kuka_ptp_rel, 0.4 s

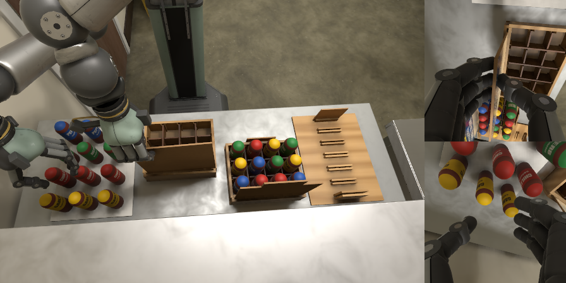R joints 32 -8 25 87 -21 -106 -126, 649 -275 213, 22 18 -96, -59 81 1, 48, tips 0 -33 145, 23 32 146, 0 32 146, -23 32 146. L joints 97 -13 -116 55 -71 11 158, 620 -71 246, 16 7 -98, -99 4 -16, 0, tips 0 9 144, 23 -7 146, 0 -6 146, -23 -6 146. Torso joints 931. Base. Camera 832 68 769, -39 4 -92, 8 100 1

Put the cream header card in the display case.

R: PTP_REL {A1 0.09, A2 0.07, A3 0.01, A4 -0.22, A5 0.02, A6 0.08, A7 -0.01}
R: GRIP(47.7)
L: PTP_REL {A1 -0.89, A2 -0.28, A3 -0.45, A4 -0.84, A5 0.49, A6 -0.29, A7 -0.33}
